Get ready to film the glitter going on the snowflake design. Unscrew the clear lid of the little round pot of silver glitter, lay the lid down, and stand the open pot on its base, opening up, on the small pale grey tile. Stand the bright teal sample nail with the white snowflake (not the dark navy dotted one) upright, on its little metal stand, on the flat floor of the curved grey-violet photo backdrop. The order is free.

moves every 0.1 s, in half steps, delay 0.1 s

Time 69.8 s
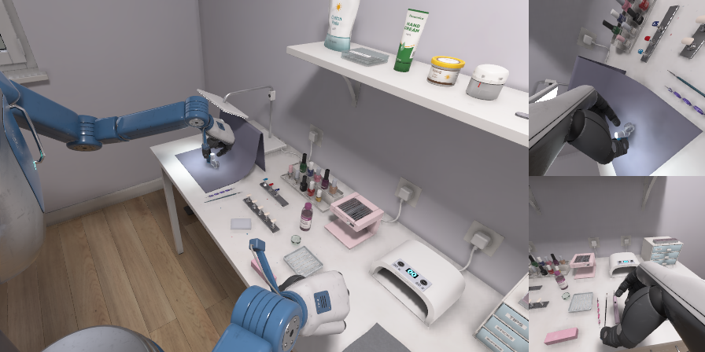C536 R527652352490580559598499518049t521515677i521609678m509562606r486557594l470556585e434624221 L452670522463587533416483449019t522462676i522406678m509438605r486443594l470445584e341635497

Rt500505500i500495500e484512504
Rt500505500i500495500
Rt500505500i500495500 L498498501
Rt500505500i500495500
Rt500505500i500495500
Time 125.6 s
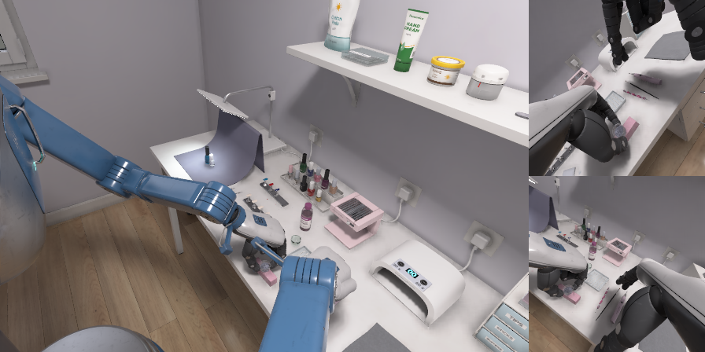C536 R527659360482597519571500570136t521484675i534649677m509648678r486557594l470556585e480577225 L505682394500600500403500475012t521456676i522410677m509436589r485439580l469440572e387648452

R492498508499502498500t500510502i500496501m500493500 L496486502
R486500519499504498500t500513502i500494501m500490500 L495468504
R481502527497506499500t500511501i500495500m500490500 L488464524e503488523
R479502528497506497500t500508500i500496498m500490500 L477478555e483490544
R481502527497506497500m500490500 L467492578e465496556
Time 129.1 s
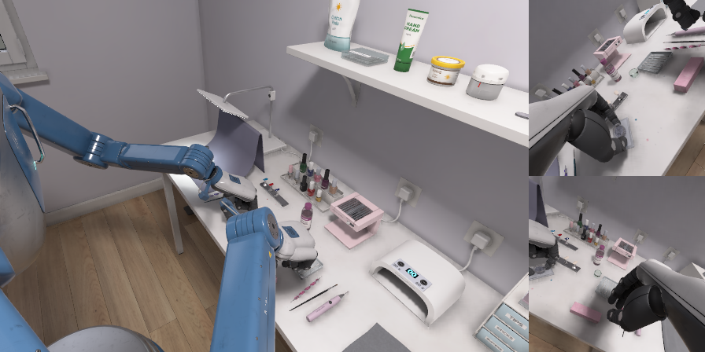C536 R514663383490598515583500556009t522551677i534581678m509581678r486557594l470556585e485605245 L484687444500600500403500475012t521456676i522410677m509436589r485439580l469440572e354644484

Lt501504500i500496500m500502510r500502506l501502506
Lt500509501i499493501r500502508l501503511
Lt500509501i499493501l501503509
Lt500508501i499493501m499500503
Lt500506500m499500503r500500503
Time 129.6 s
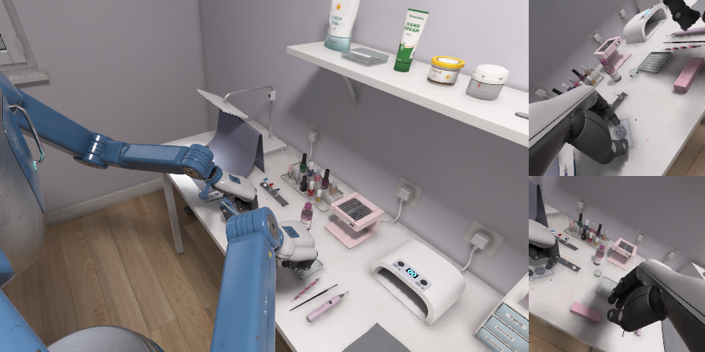C536 R514663383490598515583500556009t522551677i534581678m509581678r486557594l470556585e485605245 L485686444500600500403500475021t521464677i521404678m509438599r486442589l470445583e354644484

Lm500500503r500500503
Li499497500m500500503r500500503
Lt500498500m500500503r500500502
Lm500500503r500501502
hold
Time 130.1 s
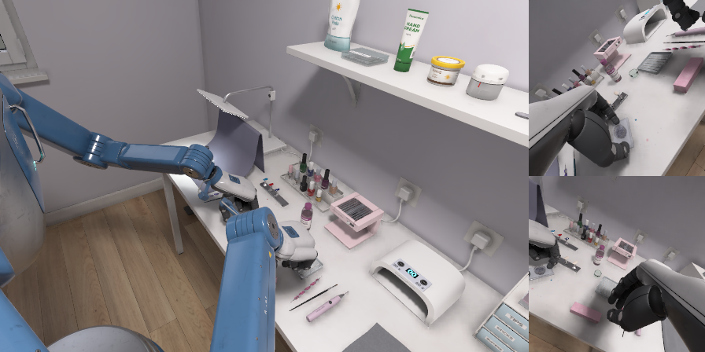C536 R514663383490598515583500556009t522551677i534581678m509581678r486557594l470556585e485605245 L485686444500600500403500475025t521466676i521400678m509439604r486442593l470445584e354644484

Lt500499500i500499500
L496490502i500498500
L496464502t501494499i501505499m500499499r500500499
L498438501t501489498i502512498m500500496r500500496l501499497
L498428501t501486497i502515497m500500495r500500496l501499496
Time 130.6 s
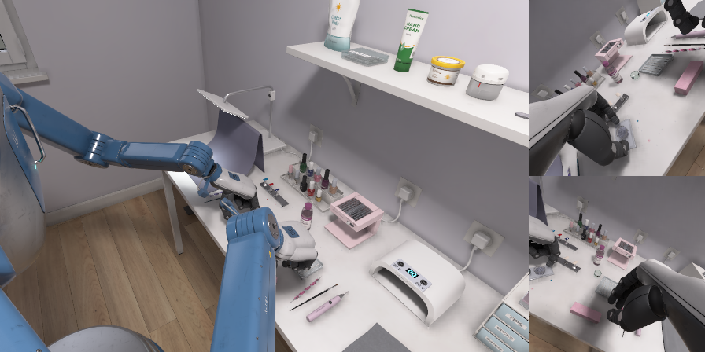C536 R514663383490598514583500556009t522551677i534581678m509581678r486557594l470556585e485605245 L484680445501600500403501475017t522460676i522405677m509438603r486443592l470445583e355642485

L501436508t499505501i499496501m499500502r500500502l500500501
L505446524500496500500i498492502m500500503r500500503
L510458546501490497500m500500503r500500503e515480520
L516474571501484497500m500500502
L520486591503480497500i500499500
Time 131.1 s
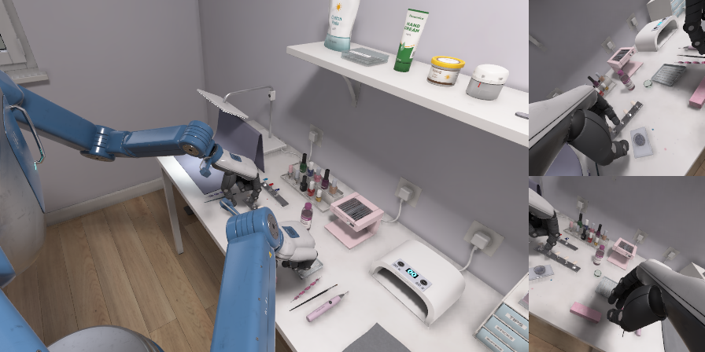C536 R514663383490598515583500556009t522551677i534581678m509581678r486557594l470556585e485605245 L487668454502600501405502468023t521465676i521403678m509439605r486443593l469445584e359638489

L523494597502478495500
L523494599501476493500
L525492598504476494500
L524494596504478494500
L526500589504480494500e512486508
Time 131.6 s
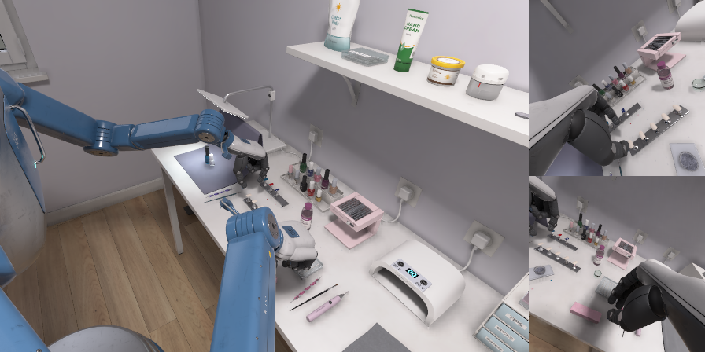C536 R514663383490598515583500556009t522551677i534581678m509581678r486557594l470556585e485605245 L496667482505600503415506448024t521465676i522402678m509439606r486443593l469445584e360635492

L527510580504486494500
L527516565505492496500
L526522552
L528526547
L522524538501500497500
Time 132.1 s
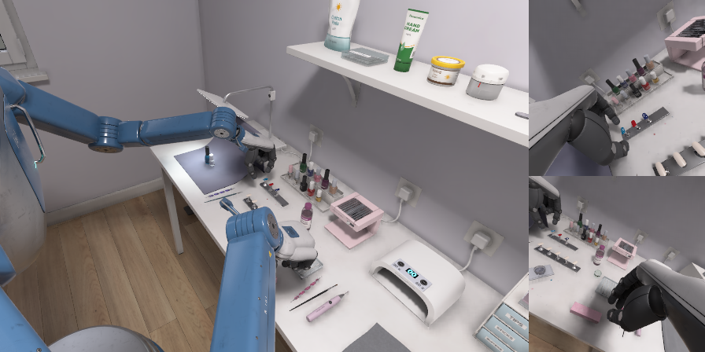C536 R514663383490598514583500556009t522551677i534581678m509581678r486557594l470556585e485605245 L504673498506600505418508444024t521465676i522402678m509439606r486443593l469445584e364632493

L511512521
L500502506
hold
hold
hold
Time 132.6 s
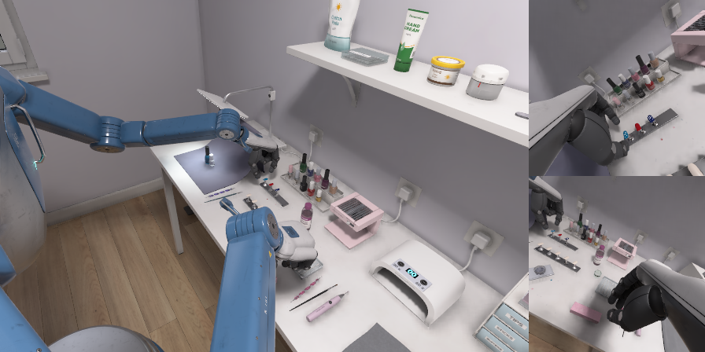C536 R514663383490598515583500556009t522551677i534581678m509581678r486557594l470556585e485605244 L505674500507600505418509444024t521465676i522402678m509439606r486443593l469445584e364632492

L502514504
L506526508
L504532509
L502526506
L499526503
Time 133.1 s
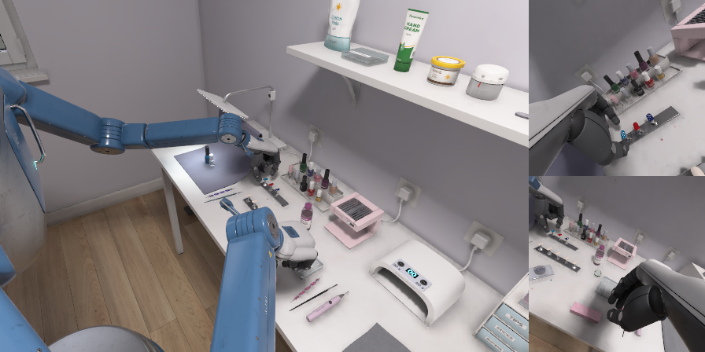C536 R514663383490598514583500556009t522551677i534581678m509581678r486557594l470556585e485605245 L507680501507600505418508444024t521465676i522402678m509439606r486443593l469445584e365634491

L497522503
L496522502
L496520502
L496514502
hold
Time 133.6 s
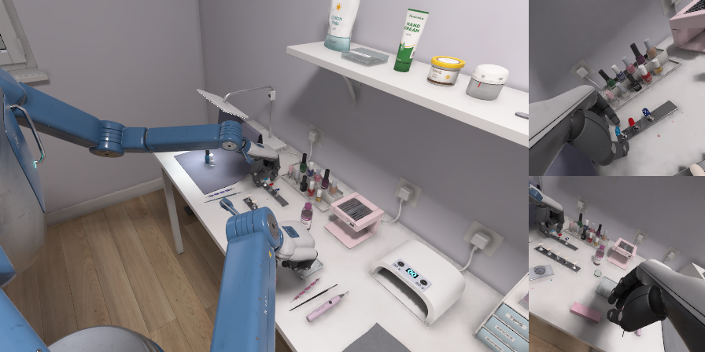C536 R514663383490598514583500556009t522551677i534581678m509581678r486557594l470556585e485605245 L507686501506600506418508444024t521465676i522402678m509439606r486443593l469445584e365635489

hold
Lt500498500i499501500
Lt500495500i499504500
Li500504500
Lt500496500i500505500
Lt500496500i500505500
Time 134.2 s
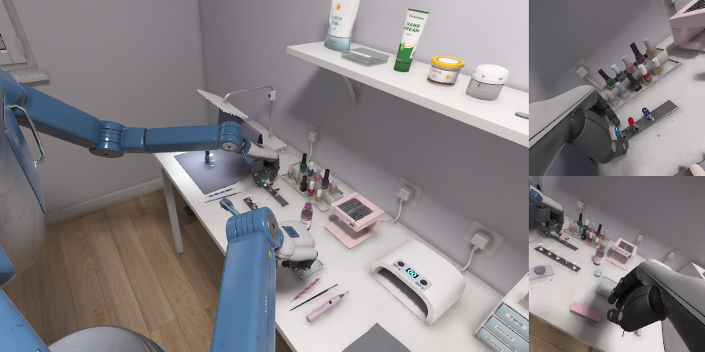C536 R514663383490598515583500556009t522551677i534581678m509581678r486557594l470556585e485605245 L507686501506600506418509444016t521460676i521406678m509439606r486443593l469445584e365635489

Lt500496500i500505500
Lt500496500i500505500
Lt500496500i500505500
Lt500496500i500505500
Lt500496500i501505500
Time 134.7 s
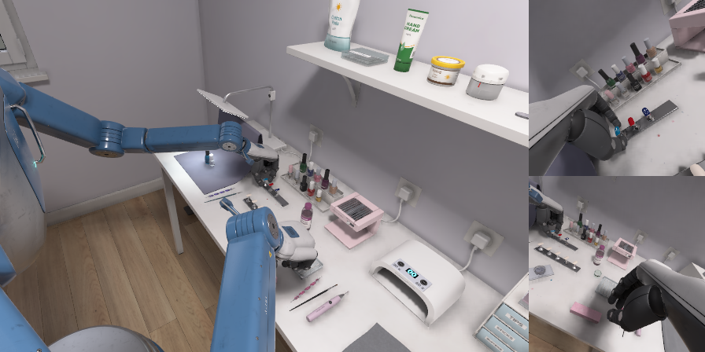C536 R514663383490598515583500556009t522551677i534581678m509581678r486557594l470556585e485605245 L507686501506600506418509444007t521454677i522413678m509439606r486443593l469445584e365635489

Lt500496500i501505500
Lt500496500i501505500
Lt500496500i500505500
Lt500501500i500505500
Li501506500
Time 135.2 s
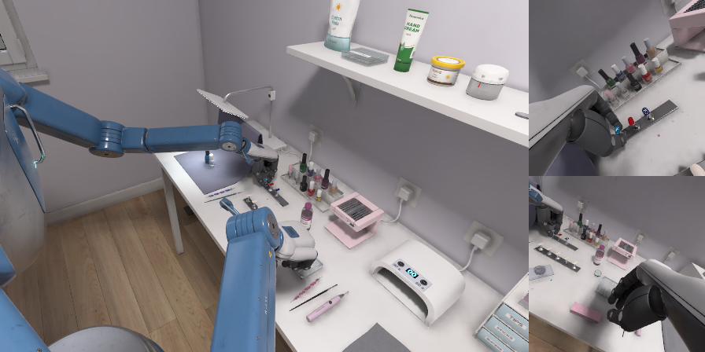C536 R514663383490598515583500556009t522551677i534581678m509581678r486557594l470556585e485605245 L507686501506600506418509444000t521450677i523421679m509439606r486443593l469445584e365635489

Lt500499500
Lt500494499i500504498m500500499
Lt501490498i501507497m500500496r500499496l501499497
Lt501488496i501508496m500501495r500500496l501499496
Lt501490497m500500495r500500496
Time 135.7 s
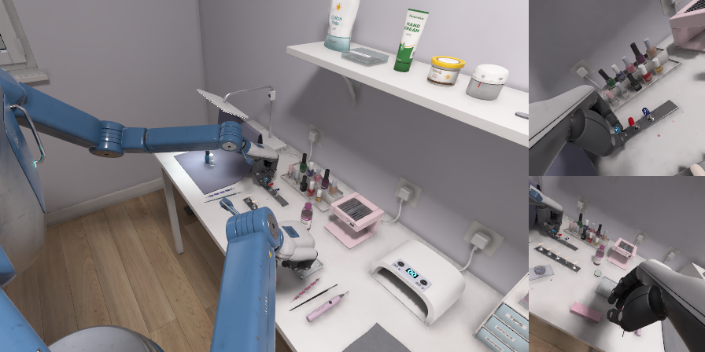C536 R514663383490598515583500556009t522551677i534581678m509581678r486557594l470556585e485605245 L507686501506600506418509444000t521448676i523424678m509439602r486442590l470444581e365635489

Li502510497m500500495r500500496l501499497
Lm500500495r500500496l501499497
Lm500500496r500499496l501499497
L498496501i501509497m500500496r500499496l500499497
L496484500m500500496r500499496l500499497e501492508
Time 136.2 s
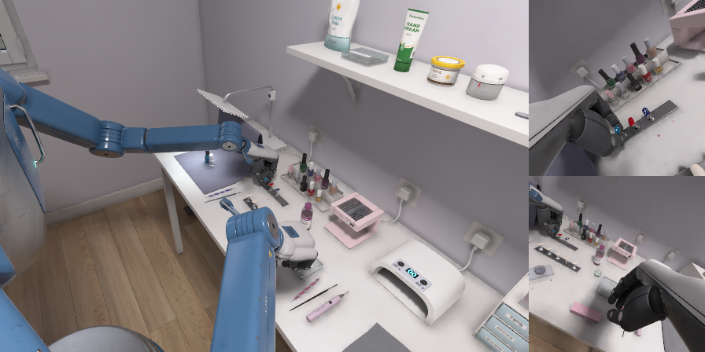C536 R514663383490598514583500556009t522551677i534581678m509581678r486557594l470556585e485605245 L507685501506600506418509444000t521448676i523424678m509438594r486442584l470442576e365635489

L495472498m500500496r499499496l500499497
L495466498
L494466496m500499497r499498498l500499498
L495466498
L495468498m500498498r500498498
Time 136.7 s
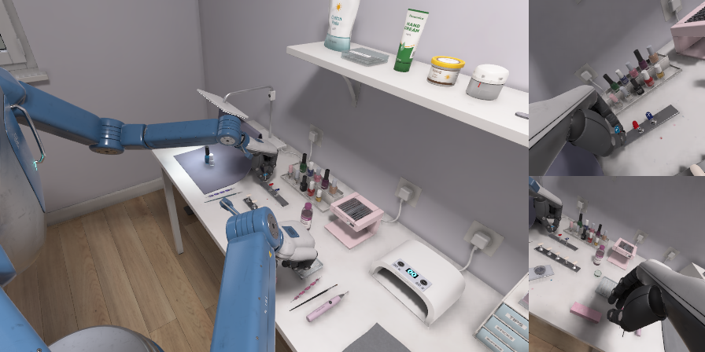C536 R514663383490598515583500556009t522551677i534581678m509581678r486557594l470556585e485605245 L506677501507600505418509444000t521448676i523424678m509437590r485440580l469440573e364633492

L496480500
hold
hold
hold
L469494478
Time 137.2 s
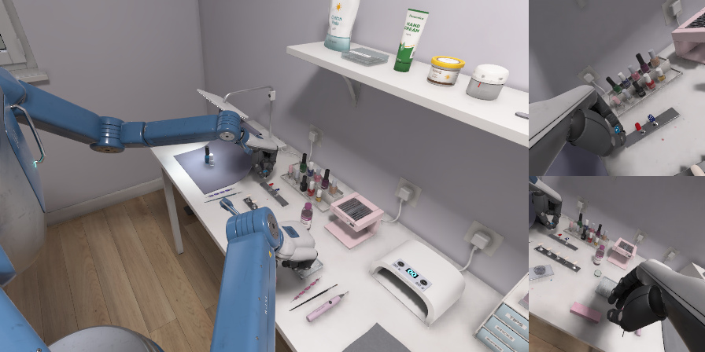C536 R514663383490598514583500556009t522551677i534581678m509581678r486557594l470556585e485605244 L506676501507600505418509444000t521448676i523424678m509436589r486439579l469440572e364633492

L439490458
L425488449e446514505
L427488450499500503500e450508505
L428492452e454508504
L428494456
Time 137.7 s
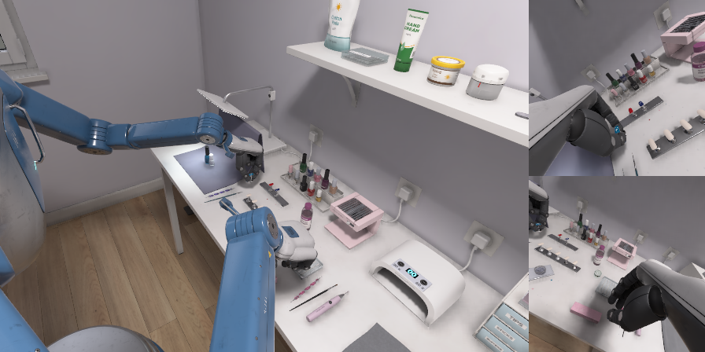C536 R514663383490598515583500556009t522551677i534581678m509581678r486557594l470556585e485605244 L488673489508600505418509443000t521448676i523424678m509436589r486439579l469440572e350636493

L430496473497502503500
L432500491
L433506517497500503500
L435510537
L435512553
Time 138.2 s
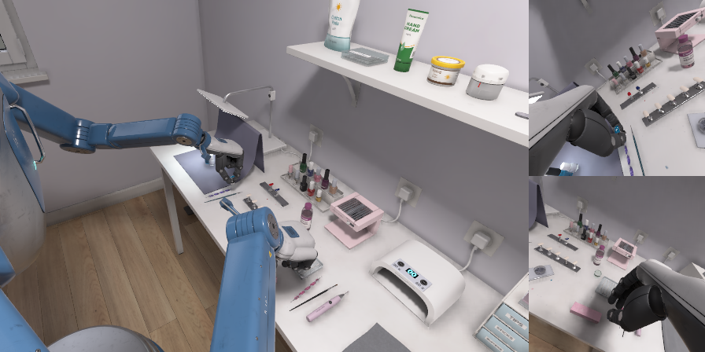C536 R514663383490598515583500556009t522551677i534581678m509581678r486557594l470556585e485605245 L469674491507600504418508444000t521448676i523424678m509436589r486439579l469440572e333635497

L435514557e433470527
L437514563e433464527
L438514560
L438512560
L439514558
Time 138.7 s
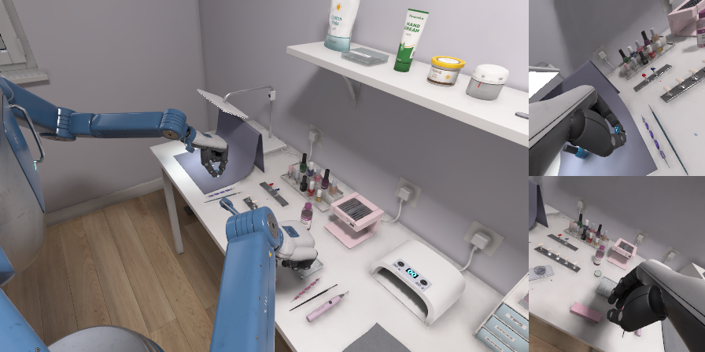C536 R514663383490598515583500556009t522551677i534581678m509581678r486557594l470556585e485605245 L453678507506600504418507444000t521448676i523424678m509436589r486439579l469440572e314627503

L449516549
L461516538
L478516520
L490512508
L497512499
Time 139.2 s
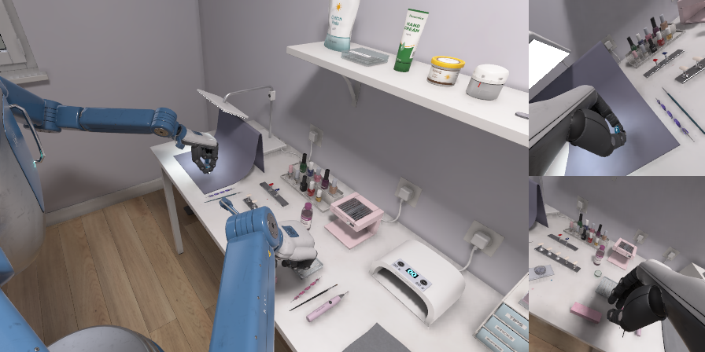C536 R514663383490598514583500556009t522551677i534581678m509581678r486557594l470556585e485605245 L447683514506600504418507444000t521448676i523424678m509436589r486439579l469440572e305622504

L497514499
L497516499
L497514499
L499508498
hold
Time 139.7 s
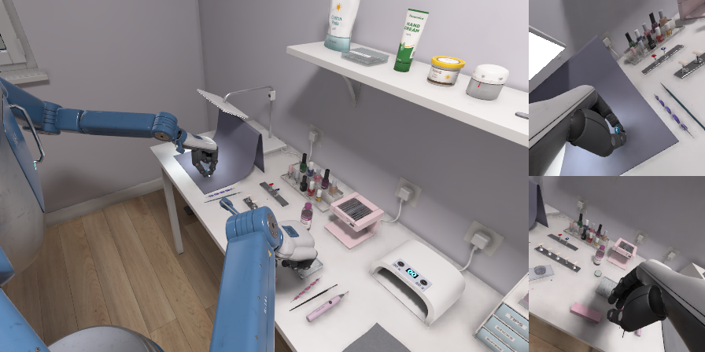C536 R514663383490598514583500556009t522551677i534581678m509581678r486557594l470556585e485605245 L446687514506600504418507444000t521448676i523424678m509436589r486439579l469440572e305624503

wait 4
L499496498
hold
hold
hold
R488500522499500498500 L497500499t501495499i501504499
R478502546497500497500 Lt500499500i500501500
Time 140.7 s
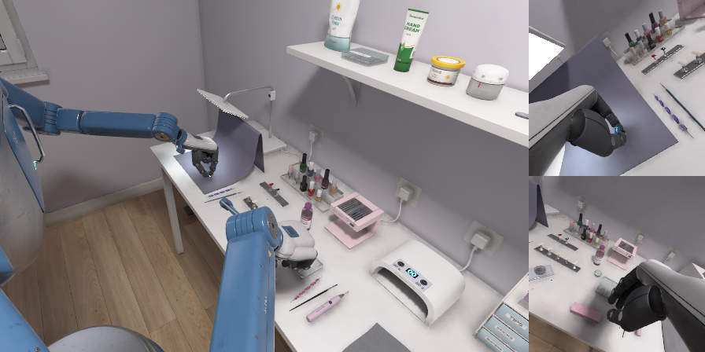C536 R513663385490598514583500556009t522551677i534581678m509581678r486557594l470556585e485606246 L446686514506600504418507444000t521448676i523424678m509436589r486439579l469440572e305624503

R472502559494500496500 Lt500501500i500499500
R472502559494500496500
R472502557496500495500 Lt500501499i500499499
R471502555496500495500e511538573
R471502555496500495500 Lt500505500i499494500m500500501r500500501l500500501
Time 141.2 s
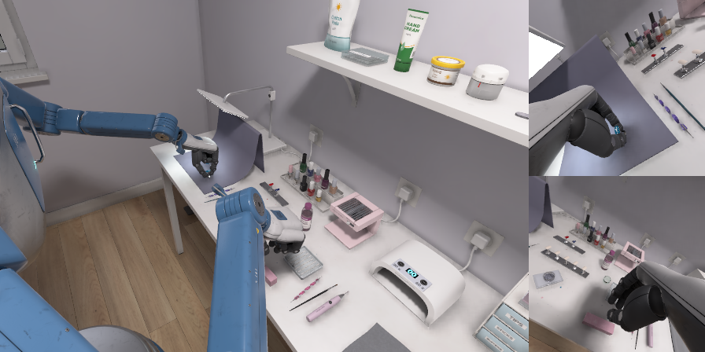C536 R508665399493599510583500556009t522551677i534581678m509581678r486557594l470556585e488619265 L446687514506600504418507444000t521450676i523423678m509436589r486439579l469440572e305624503

R474502556496500495500 L499498498t500508500i498489500m500500503r500501502l500500504
R474502556497500497500 Lt500510501i498487501m500502510r500503509l501503507
R474504556495498498500 Lt501510500i499488500m500501506r500502506l501504508
R473504555494498496500 Lt500506500m500501509r500504506l501502506
R475502554496500495500 L499494498t500504500m499501507r500502505
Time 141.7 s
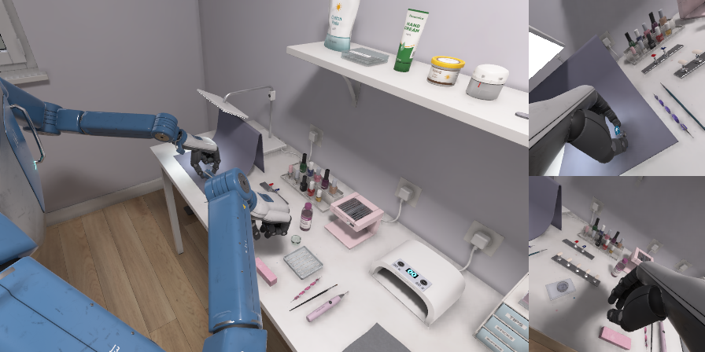C536 R501666414496600505582501557009t522551677i534581678m509581678r486557594l470556585e489627285 L446687514506600504418507443018t521462676i522407678m509437597r486442587l469444580e305624503

R473502555497500497500e500516574 L499476498m500502506l501500503
R475502554496500495500e500514574 L497454499t500500501m500500503
R472504553496500495500e496514573 L495446498t500498500m500499502r500499502
R473506550497502497500 L491448495500502500500r500499502
R476508542498506496500 L476448495499514503500
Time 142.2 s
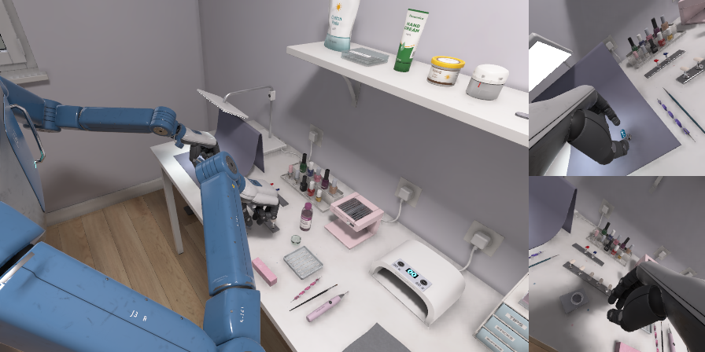C536 R494668430499600501583501556009t522551677i534581678m509581678r486557594l470556585e488632304 L446677514506600504418508444020t521463677i522405678m509438605r486443593l470444584e304620506

R483510531499512498500 L456448494500526504500e456426535
R485510521499516498500 L437448494498536505500
R485508517500520500500 L424450490498542505500
R485510517502520499500 L418450491496544506500
R489512515502520499500 L418450491496546506500
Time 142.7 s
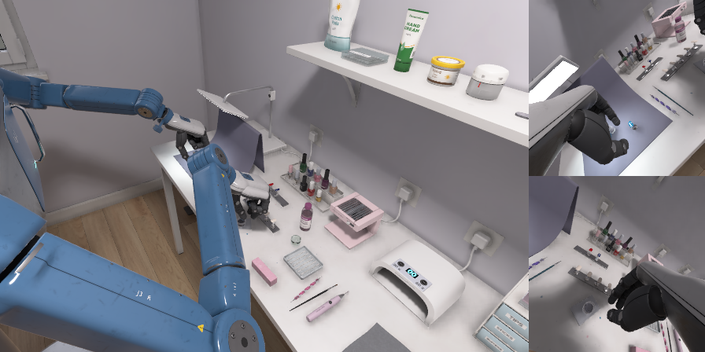C536 R491671437499600500590500544009t522551677i534581678m509581678r486557594l470556585e483637315 L431665513503600503405504469019t521462676i522405678m509438605r486443593l470444584e287594514

R488514514499520498500 L419452492495546504500
R487514516499522498500 L425454492495542504500
R487512516500522500500e482510544 L452470494495526504500
R487512516500520500500 L481488497
R489514515499520498500
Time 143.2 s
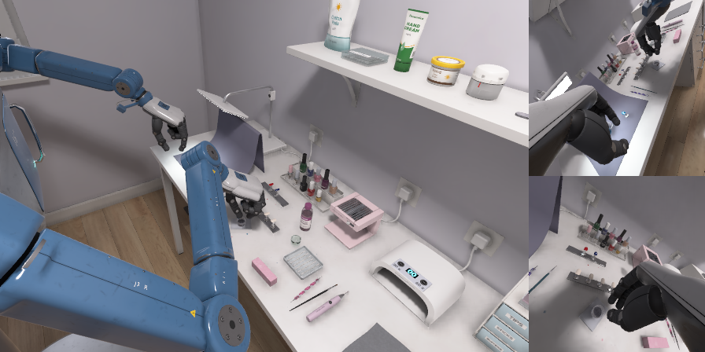C536 R488675441500600501597500526009t522551677i534581678m509581678r486557594l470556585e478640325 L414655512501600501400501501019t521462676i522405678m509438605r486443593l470444584e276570516

R487516516499520498500
R486512514500520500500
R486510514500520500500
hold
R496502502499504498500
